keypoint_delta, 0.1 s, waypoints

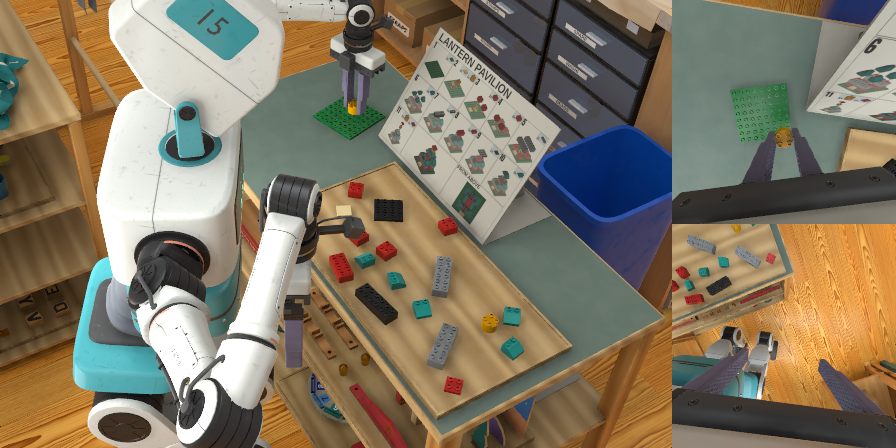R -33 1083 876, 0 100 0, 2 0 -100, 128. L 83 1319 1733, 0 100 -1, 74 -1 -67, 30. Base. Camera 2146, 2 70 71, 100 -3 0

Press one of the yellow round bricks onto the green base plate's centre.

R500500500 L490506544476500523520500482 B500500500
